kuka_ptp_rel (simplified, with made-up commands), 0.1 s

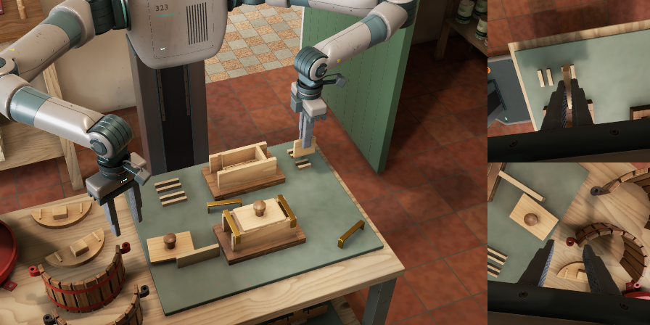R joints 99 44 -97 85 -83 89 -162, 680 -313 180, 0 0 -100, 39 -92 0, 50. L joints 94 50 -99 125 88 -84 -15, 492 231 108, 0 0 -100, 100 -1 0, 9. Torso joints 656. Base. Camera 1673 -407 1247, -69 26 -68, 36 93 0

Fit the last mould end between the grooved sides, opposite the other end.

L: PTP_REL {A1 1.02, A2 -1.15, A3 0.74, A4 0.26, A5 1.03, A6 -0.75, A7 4.68}
L: GRIP(0.0)
